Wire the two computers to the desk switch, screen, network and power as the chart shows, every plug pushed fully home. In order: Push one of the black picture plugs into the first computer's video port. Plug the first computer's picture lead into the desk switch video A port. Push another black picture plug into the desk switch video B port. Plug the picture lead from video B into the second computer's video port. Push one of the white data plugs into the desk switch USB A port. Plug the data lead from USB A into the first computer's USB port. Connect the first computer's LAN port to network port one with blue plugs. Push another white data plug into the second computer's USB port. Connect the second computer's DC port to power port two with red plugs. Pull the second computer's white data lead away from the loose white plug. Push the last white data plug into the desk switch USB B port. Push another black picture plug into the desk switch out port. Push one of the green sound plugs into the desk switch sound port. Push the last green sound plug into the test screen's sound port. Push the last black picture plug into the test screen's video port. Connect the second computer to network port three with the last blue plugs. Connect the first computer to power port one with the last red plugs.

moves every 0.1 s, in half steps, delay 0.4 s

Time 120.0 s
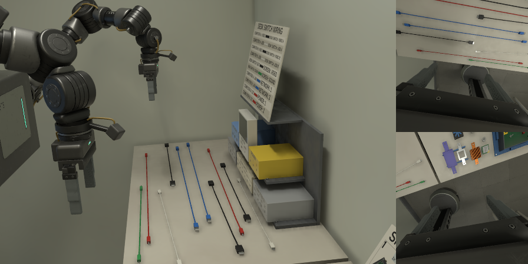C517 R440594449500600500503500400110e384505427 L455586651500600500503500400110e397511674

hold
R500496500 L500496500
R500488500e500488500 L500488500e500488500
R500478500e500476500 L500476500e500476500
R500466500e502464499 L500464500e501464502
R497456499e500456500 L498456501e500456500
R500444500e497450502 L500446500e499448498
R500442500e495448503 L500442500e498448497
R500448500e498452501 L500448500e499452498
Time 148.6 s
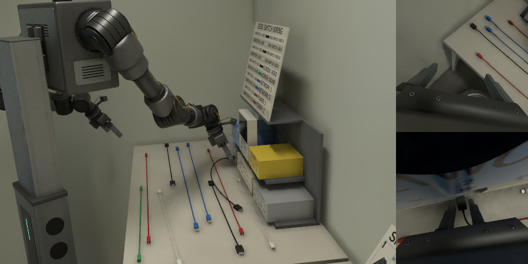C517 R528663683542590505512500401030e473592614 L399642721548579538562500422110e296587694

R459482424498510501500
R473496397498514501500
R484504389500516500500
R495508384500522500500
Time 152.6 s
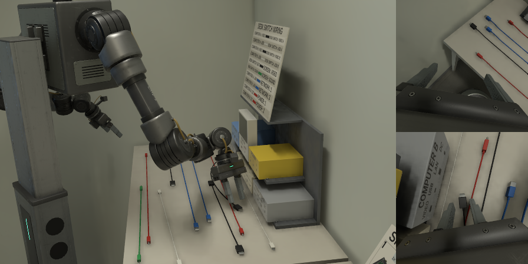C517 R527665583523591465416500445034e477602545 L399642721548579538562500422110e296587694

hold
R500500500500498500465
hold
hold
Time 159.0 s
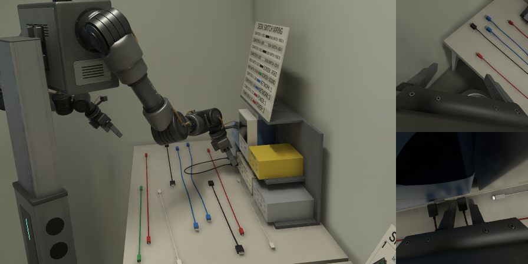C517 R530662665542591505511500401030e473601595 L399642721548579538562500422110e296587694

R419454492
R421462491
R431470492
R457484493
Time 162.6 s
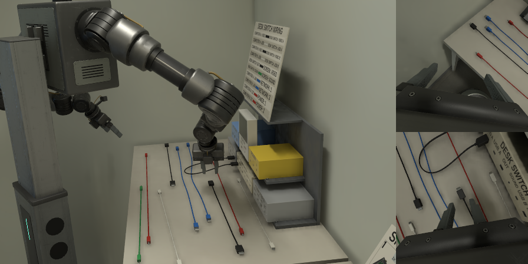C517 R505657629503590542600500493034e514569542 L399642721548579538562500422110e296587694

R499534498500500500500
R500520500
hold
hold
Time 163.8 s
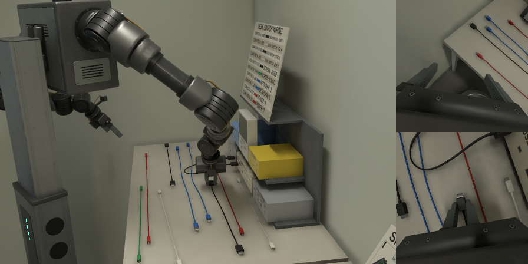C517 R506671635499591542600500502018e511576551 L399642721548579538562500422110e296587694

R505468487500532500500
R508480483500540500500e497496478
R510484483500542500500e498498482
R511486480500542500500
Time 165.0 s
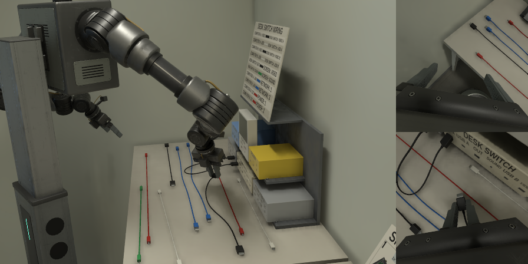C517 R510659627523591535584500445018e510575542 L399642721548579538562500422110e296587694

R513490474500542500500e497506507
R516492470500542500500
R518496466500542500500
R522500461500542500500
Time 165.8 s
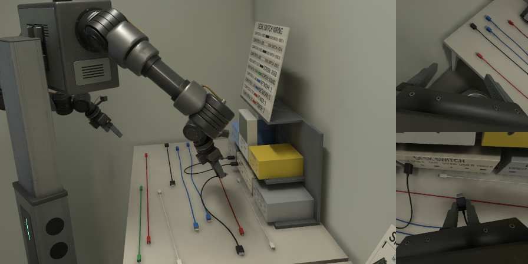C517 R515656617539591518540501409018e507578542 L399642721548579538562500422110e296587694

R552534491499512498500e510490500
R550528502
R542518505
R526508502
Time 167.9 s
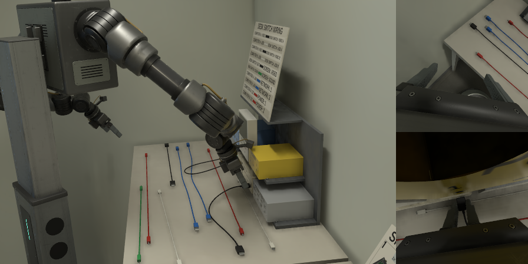C517 R537663610541591505512500401018e508578544 L399642721548579538562500422110e296587694

hold
R507500503
hold
hold
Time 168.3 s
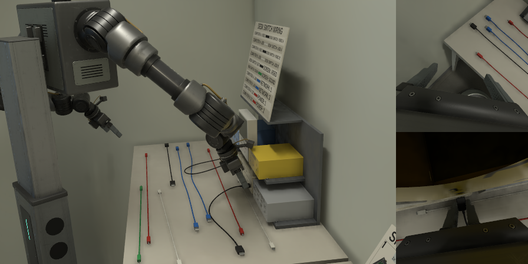C517 R537663610541591504512499401018e508578545 L399642721548579538562500422110e296587694

R506500501502500499512
R504500502
hold
R497500499
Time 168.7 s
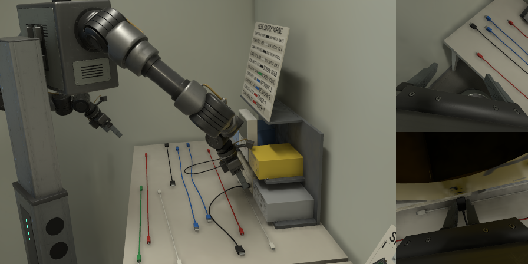C517 R537663610541591504512499401018e508578545 L399642721548579538562500422110e296587694

hold
R494496499
R479486498
R462472494e497500492
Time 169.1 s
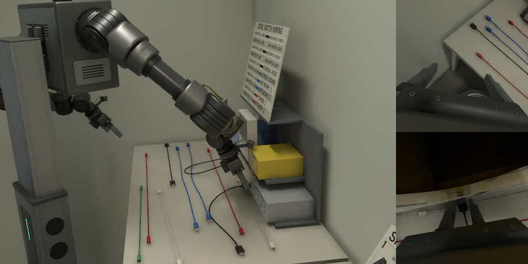C517 R537663611542591505511500401030e508578544 L399642721548579538562500422110e296587694

R447460493e495502493
R442454489500500500504e493506497
R436458474e488508489
R436468457e486506480
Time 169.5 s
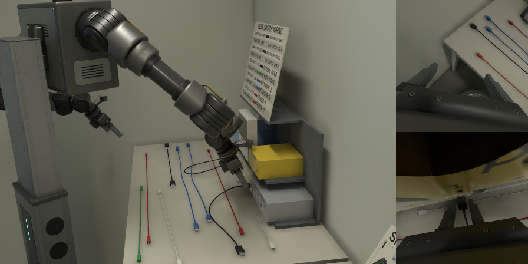C517 R536662610542591505512500401030e508578544 L399642721548579538562500422110e296587694

R442478448
R452488448
R472494463
R489500484
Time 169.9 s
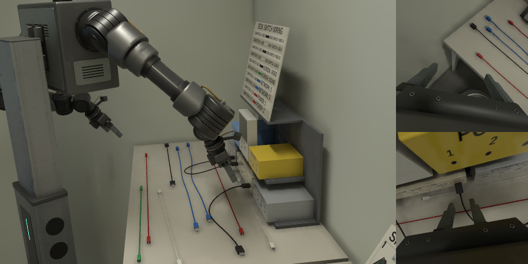C517 R524654607542591505512500401034e507579541 L399642721548579538562500422110e296587694

hold
R500502500
hold
hold
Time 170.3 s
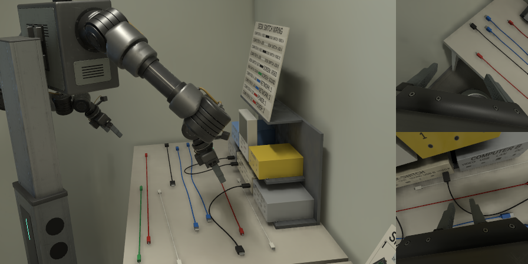C517 R515651598542591505512501401034e504579536 L399642721548579538562500422110e296587694

hold
R499500498
hold
hold
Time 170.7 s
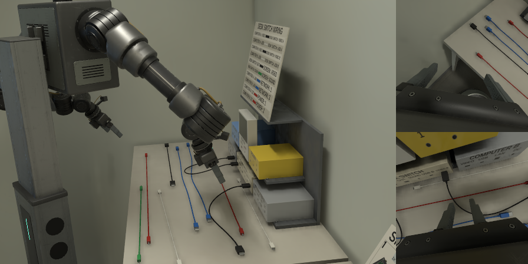C517 R515651598542591505512500401034e504579535 L399642721548579538562500422110e296587694

hold
R500500507502502499500
R501500519506506498500e490512500
R505498533513510498500e479520495
R510496539517514496500e469528490
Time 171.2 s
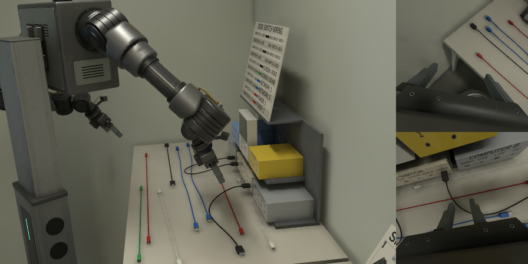C517 R515651597542591505512500401034e504579535 L399642721548579538562500422110e296587694

R517492542520520494500e463534492
R523490537522526492500e452536487
R533488523520534494500e444544485
R543490499517542493500e433542480
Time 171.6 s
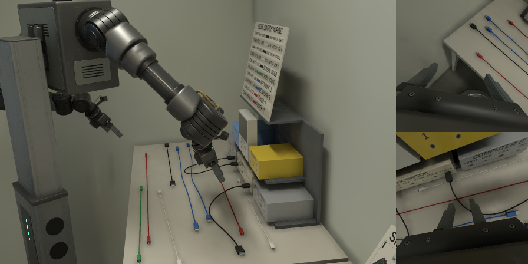C517 R515651602543590508507506400034e502581535 L399642721548579538562500422110e296587694

R553490471513548494500e427540475
R555496435507554493500e421534470
R552502399501560497500e416534466
R538510365496562501500e415526464
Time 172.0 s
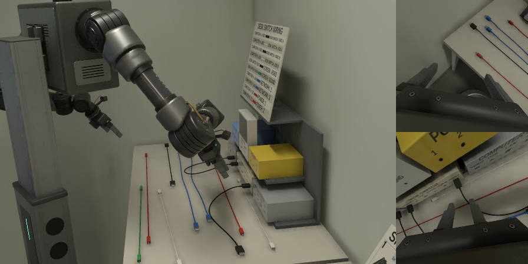C517 R521649608548587511488519402034e493588534 L399642721548579538562500422110e296587694

R521514337491564504500e416516459
R503516318487564506500e419508456
R484518312485562510500e420504458
R469514317484556511500e428498462
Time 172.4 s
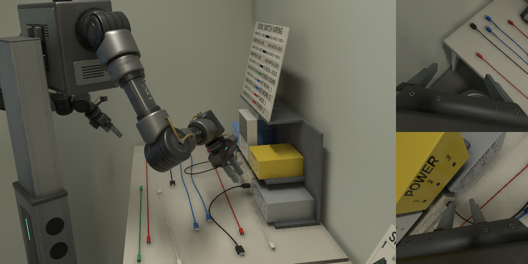C517 R531650594551586495453522414034e477597529 L399642721548579538562500422110e296587694

R455510329485550513500e435494465
R452506349486544512500e444490468
R453502379490536510500e455490473
R463500414491526508500
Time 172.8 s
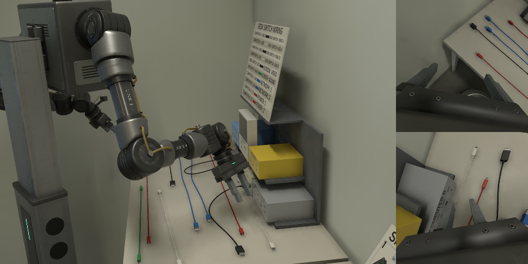C517 R531653559538587469421512440034e459600522 L399642721548579538562500422110e296587694

R478498450493514505500
hold
hold
R500500500
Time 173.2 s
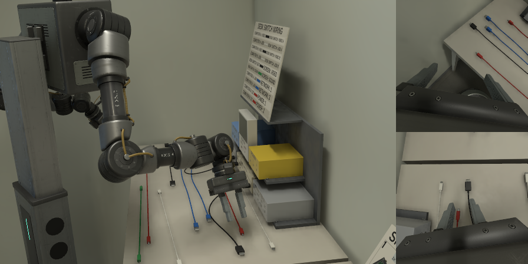C517 R522654531520586454407502463034e446600517 L399642721548579538562500422110e296587694

hold
hold
R506512484506508501497
R512526468512514504500
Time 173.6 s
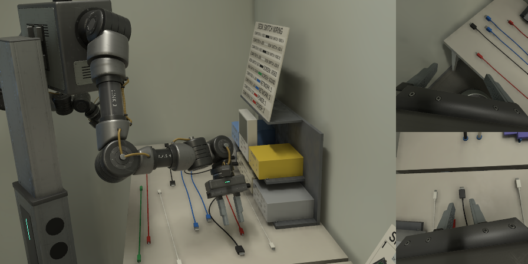C517 R520654527517586451406500467034e444599515 L399642721548579538562500422110e296587694

R515540458515518504500
R513544462514516503500
R509548474508510502500
R502550489
R501546497
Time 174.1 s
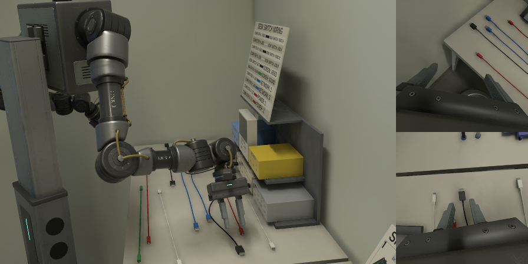C517 R521657524514588454404500471031e443601519 L399642721548579538562500422110e296587694

R500536500
R500520500
hold
hold
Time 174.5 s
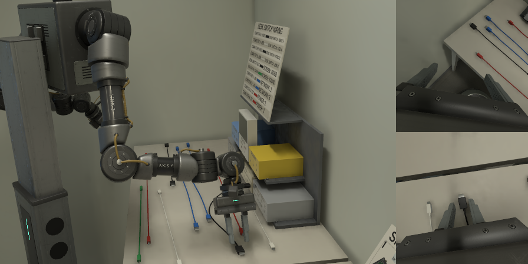C517 R523666519509591459402500478031e443604525 L399642721548579538562500422110e296587694

R500502500500502500468
hold
hold
hold
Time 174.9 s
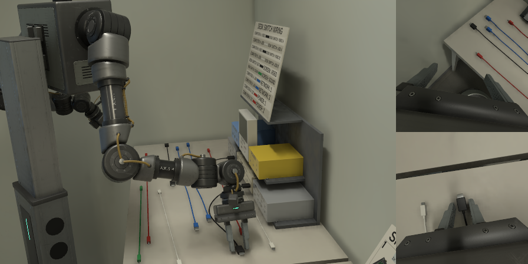C517 R523671518509591458402500478031e444604525 L399642721548579538562500422110e296587694

R500500500
R501482504500496500500
R499460513500492500500
R499450530500480500500
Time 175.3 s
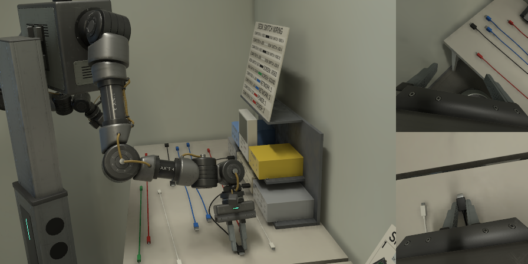C517 R523671519509590458402500479018e444604525 L399642721548579538562500422110e296587694

R498452550500468500500
R499460562500460500500
R501466565500458500500
R501474565501458502500
R502478567501458502500
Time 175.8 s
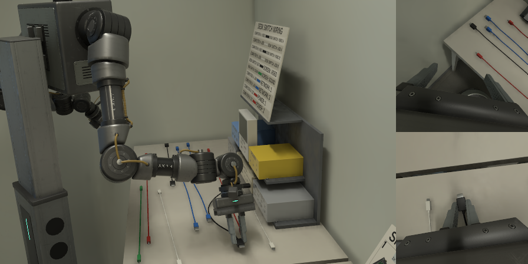C517 R523665521512591459404500473018e442604525 L399642721548579538562500422110e296587694

R500486570500458500500
R499492573500456500500
R499496573500458500500
R502500574503458501500
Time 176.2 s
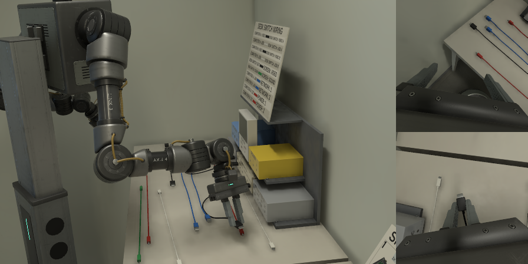C517 R523657534522590464415500447018e439604523 L399642721548579538562500422110e296587694

R502500574500458500500
R501500575500458500500
R501500575500456500500
R499502573503456501500
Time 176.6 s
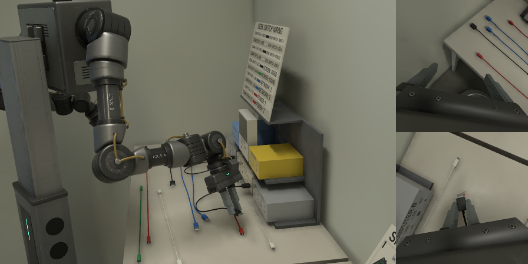C517 R523655548532590471433500425018e440603523 L399642721548579538562500422110e296587694

R499502573503458501500
R498500574500458500500
R501500572500458500500
R502502574500458500500e525508522
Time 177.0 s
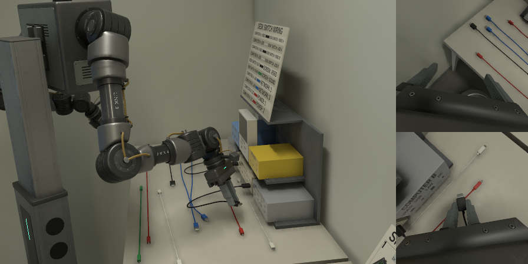C517 R523655562538590481458499409018e444602522 L399642721548579538562500422110e296587694

R509510574501460502500e531508524
R520518568500462500500e545504523
R536530548501474502500e546500521
R547536526e549496515
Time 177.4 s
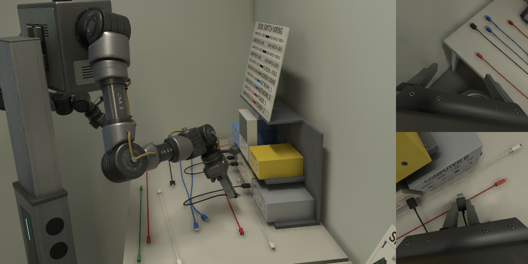C517 R523655577542590493486499401018e448603524 L399642721548579538562500422110e296587694

R548528510e541496513
R542520505502498499500e529498514
R526508502e516500509
R510502500500500500500
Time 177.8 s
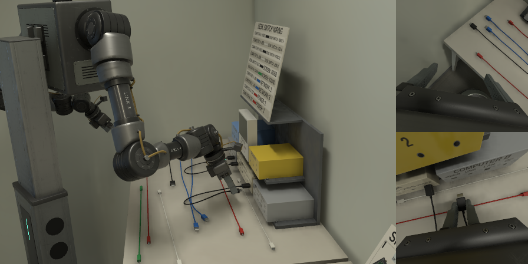C517 R526659589542591504510499401018e456604528 L399642721548579538562500422110e296587694

hold
hold
hold
R504500499
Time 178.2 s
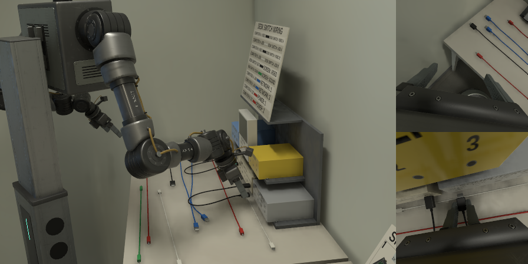C517 R534663591542591505512500401018e462603531 L399642721548579538562500422110e296587694

R508500502
R514500503
R517500503
R518500502
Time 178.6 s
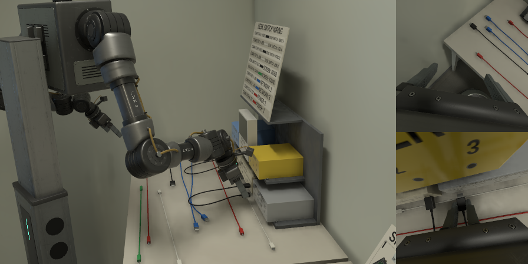C517 R535663591542591505512500401018e462604531 L399642721548579538562500422110e296587694

R518500502
R524500503
R528500502
R528500502
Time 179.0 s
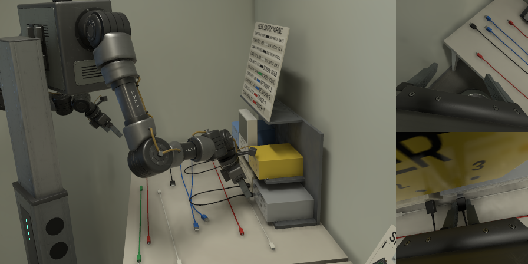C517 R537663592542591505512500401018e464604533 L399642721548579538562500422110e296587694

hold
R513500501
R507500500
R504500499
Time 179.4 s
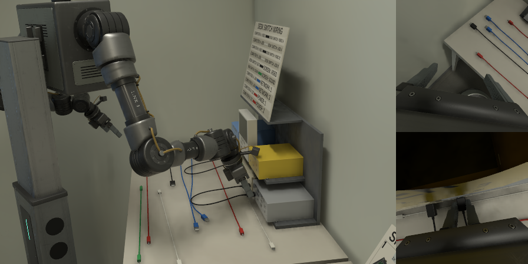C517 R539663592541591505512500401018e465604535 L399642721549579538562500422110e296587694

hold
hold
R504500499502500499512
R503500501
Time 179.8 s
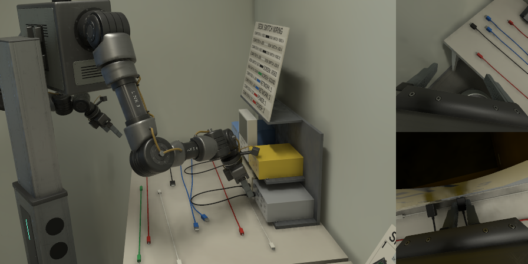C517 R539663592541591505512500401018e465604535 L399642721548579538562500422110e296587694

hold
hold
hold
R497498499
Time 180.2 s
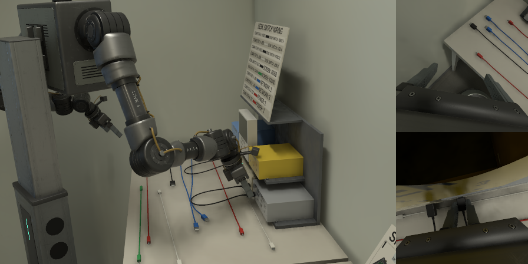C517 R539663592542591505512500401018e465604534 L399642721548579538562500422110e296587694

R479484498
R458470495
R441458495
R433456498500496500500
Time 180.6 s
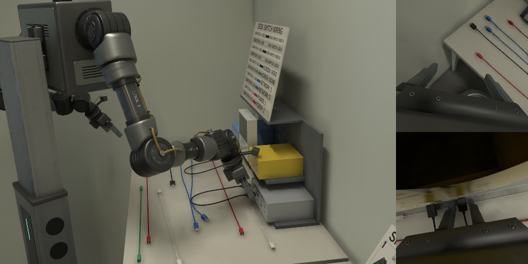C517 R539663592542591505512500401030e465604534 L399642721548579538562500422110e296587694

R425466508499482498500
R418482518497468499500
R421496526498460501500e467494469
R426504529501460502500e479488466
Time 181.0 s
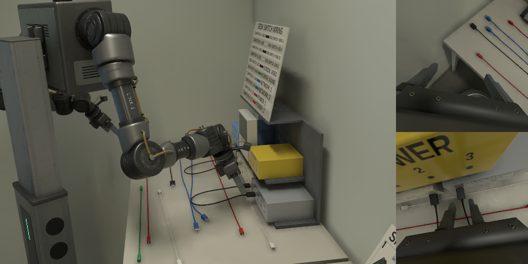C517 R531657591542591506512501401030e458605533 L399642721548579538562500422110e296587694

R430508529500458500500
R427508531500458500500
R427504531500458500500
R427504531501458502500
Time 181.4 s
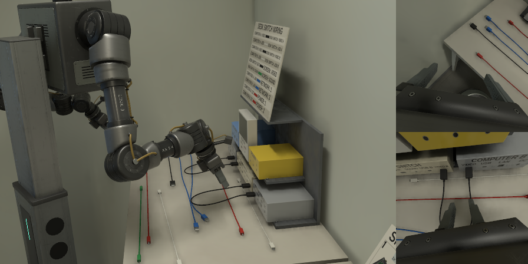C517 R515653594540590514532500405030e447606530 L399642721548579538562500422110e296587694

R427502531501456502500
R428502530500458500500
R427502528500458500500
R426504529500458500500
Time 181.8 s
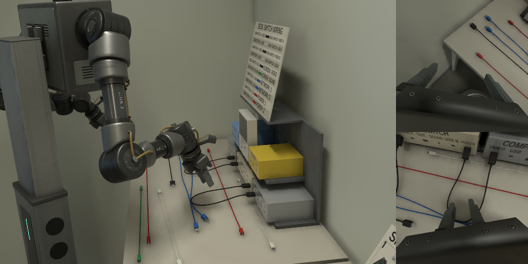C517 R501655600535591524558499418030e446603522 L399642721548579538562500422110e296587694

R428502530500458500500
R427504531501458502500
R428506530501458502500
R428510530500458500500
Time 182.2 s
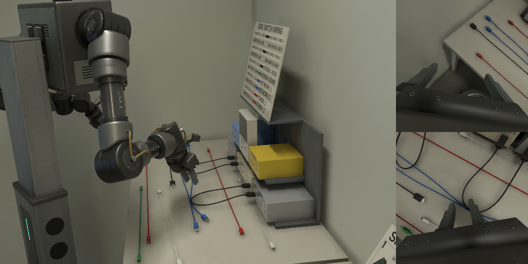C517 R487655606526591533579500438030e445601519 L399642721548579538562500422110e296587694

R430514529500458500500
R433518529500458500500
R440520526500462500500
R447520522500468500500
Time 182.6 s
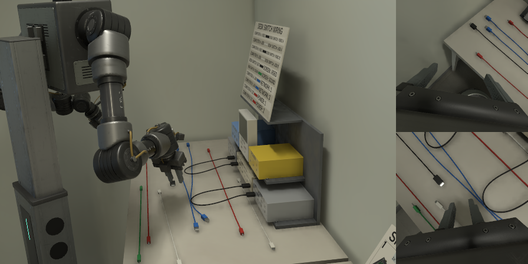C517 R473656612516591539593500463030e444601519 L399642721548579538562500422110e296587694

R467512513501480502500
R486504505
hold
hold
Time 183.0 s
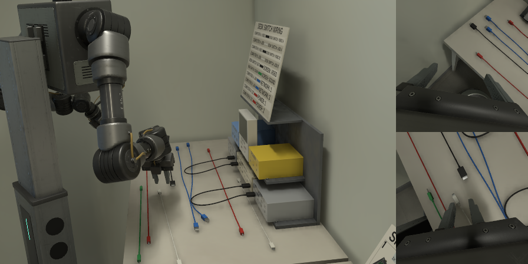C517 R460659617505591542599499489030e443602521 L399642721548579538562500422110e296587694

R502514506498490501496
R502528511500482500500
R504538512500480500500
R500540507500484500500
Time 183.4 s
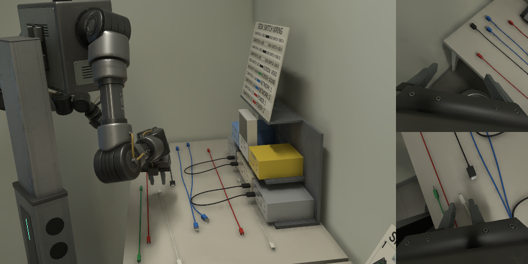C517 R457660618502590543600500496030e443603522 L399642721548579538562500422110e296587694

R502536506
R499530503
R498518501
hold
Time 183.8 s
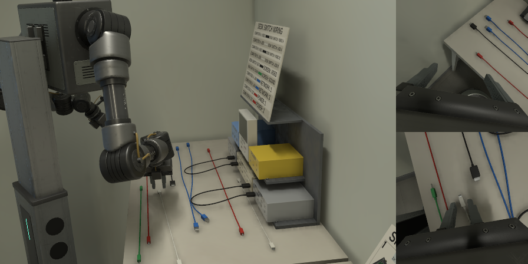C517 R457666620497591542600500506026e446604524 L399642721548579538562500422110e296587694

R499502498500500500473
hold
hold
hold
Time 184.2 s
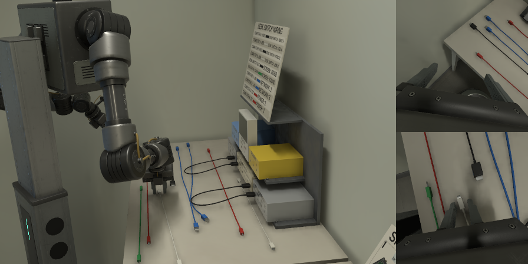C517 R457671621496590542600500509026e446604526 L399642721548579538562500422110e296587694

R503500501
R506482501500504500500
R508462504499510498500
R516456509500520500500e486504507
R521464512500532500500e472508512
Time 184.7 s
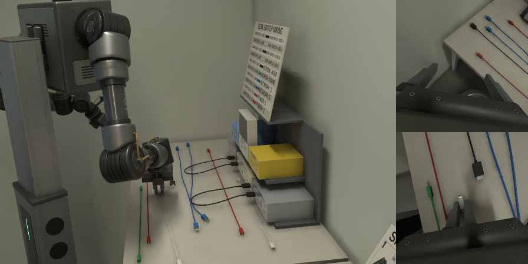C517 R457671621496590543600500509011e446604526 L399642721548579538562500422110e296587694

R526474513500540500500
R527478515500542500500
R529482514500542500500
R530482516500542500500
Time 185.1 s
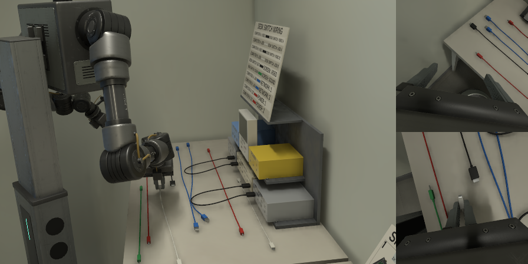C517 R459665621499591542600500502011e445604526 L399642721548579538562500422110e296587694

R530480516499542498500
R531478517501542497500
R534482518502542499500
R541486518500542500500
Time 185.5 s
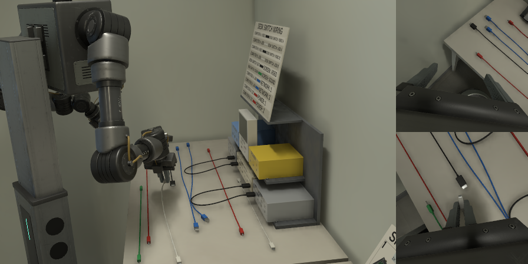C517 R464661624510591541597500475011e438606529 L399642721548579538562500422110e296587694

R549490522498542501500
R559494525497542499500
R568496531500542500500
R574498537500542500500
